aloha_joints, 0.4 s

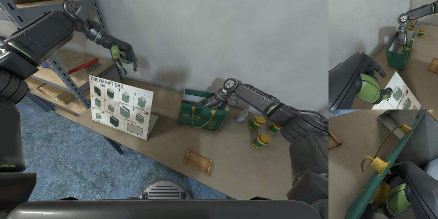R joints 66 46 -74 70 102 -77 -62, 499 -263 870, -17 -16 -97, 10 98 -18, 45, tips 16 15 124, 24 75 125, 6 75 125, -10 43 56, -22 41 51. L joints 101 38 -84 64 130 -82 -20, 535 147 1162, -37 -22 -90, -53 85 1, 15, tips 15 -26 125, 15 -68 126, 6 -44 74, -10 -40 66, -21 -39 59. Torso joints 448. Base. Head 0 50. Camera 102 -1 1412, 64 0 -77, 0 -100 0
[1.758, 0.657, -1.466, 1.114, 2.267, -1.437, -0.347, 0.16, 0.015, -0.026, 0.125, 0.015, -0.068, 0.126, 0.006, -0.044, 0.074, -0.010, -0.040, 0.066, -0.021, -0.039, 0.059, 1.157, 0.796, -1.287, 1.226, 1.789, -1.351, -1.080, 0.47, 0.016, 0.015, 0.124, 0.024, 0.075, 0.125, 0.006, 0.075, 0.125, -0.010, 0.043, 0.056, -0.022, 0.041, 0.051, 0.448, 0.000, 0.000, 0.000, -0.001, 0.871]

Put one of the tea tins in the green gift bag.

[1.758, 0.657, -1.466, 1.114, 2.267, -1.437, -0.347, 0.16, 0.016, -0.026, 0.125, 0.015, -0.068, 0.126, 0.006, -0.044, 0.074, -0.010, -0.040, 0.065, -0.021, -0.040, 0.060, 1.156, 0.795, -1.287, 1.226, 1.788, -1.351, -1.079, 0.64, 0.015, 0.008, 0.125, 0.024, 0.084, 0.126, 0.006, 0.084, 0.125, -0.010, 0.040, 0.059, -0.021, 0.039, 0.054, 0.448, 0.000, 0.000, 0.000, 0.000, 0.871]
